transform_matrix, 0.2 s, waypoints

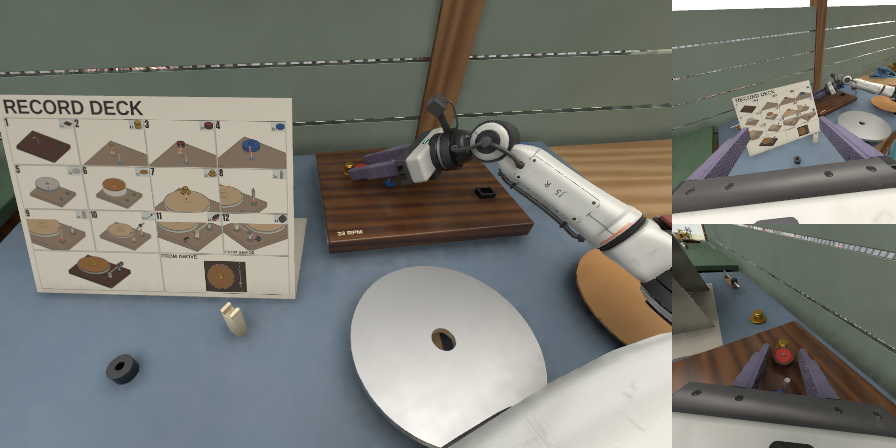R 619 -336 67, 75 44 -49, 50 -86 0, 54. L 328 280 348, 65 -67 -35, -71 -70 3, 128. Base. Head -26 44. Camera 144 -37 432, 65 -32 -69, -44 -90 0
right matrix: 0.423 0.505 0.752 0.619 0.251 -0.863 0.438 -0.336 0.870 0.004 -0.492 0.067; gripper: 0.054
left matrix: 0.265 -0.711 0.651 0.328 -0.227 -0.702 -0.675 0.280 0.937 0.031 -0.348 0.348; gripper: 0.128
base: 0.000 0.000 0.000
head: -0.460 0.761

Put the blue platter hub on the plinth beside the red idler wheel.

right matrix: 0.423 0.505 0.753 0.617 0.251 -0.863 0.438 -0.340 0.871 0.004 -0.492 0.085; gripper: 0.060
